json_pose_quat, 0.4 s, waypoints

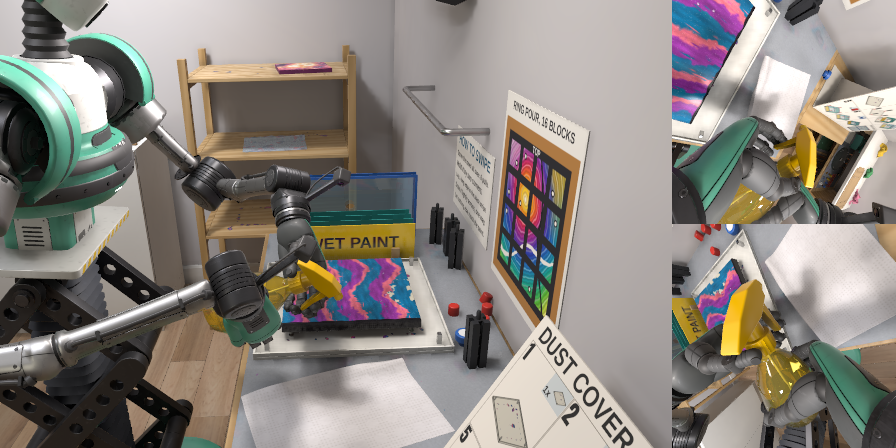R 338 -171 171, -31 93 -17, 39 -3 -92, 78, tips 14 0 125, 21 92 127, 4 94 126, -12 96 122, -28 92 108. L 421 -196 195, -17 -98 -9, -40 -1 92, 55, tips 16 -14 125, 21 -82 126, 5 -85 125, -13 -76 122, -28 -77 109. Base. Camera 443 -943 613, 4 92 -39, 100 -5 -2
{"right": {"position": [0.338, -0.171, 0.171], "rotation": [0.646, -0.718, -0.260, -0.016], "gripper": 0.078, "thumb": [0.014, 0.000, 0.125], "index": [0.021, 0.092, 0.127], "middle": [0.004, 0.094, 0.126], "ring": [-0.012, 0.096, 0.122], "little": [-0.028, 0.092, 0.108]}, "left": {"position": [0.421, -0.196, 0.195], "rotation": [0.670, 0.707, -0.211, 0.078], "gripper": 0.055, "thumb": [0.016, -0.014, 0.125], "index": [0.021, -0.082, 0.126], "middle": [0.005, -0.085, 0.125], "ring": [-0.013, -0.076, 0.122], "little": [-0.028, -0.077, 0.109]}, "base": [0.000, 0.000, 0.000]}

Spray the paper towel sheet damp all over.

{"right": {"gripper": 0.063, "thumb": [0.013, 0.035, 0.125], "index": [0.020, 0.077, 0.128], "middle": [0.004, 0.073, 0.124], "ring": [-0.011, 0.087, 0.123]}, "left": {"position": [0.420, -0.196, 0.196], "rotation": [0.671, 0.706, -0.211, 0.077], "gripper": 0.077, "thumb": [0.016, 0.000, 0.124], "index": [0.021, -0.096, 0.125], "middle": [0.004, -0.096, 0.125], "ring": [-0.013, -0.091, 0.122], "little": [-0.028, -0.092, 0.108]}}
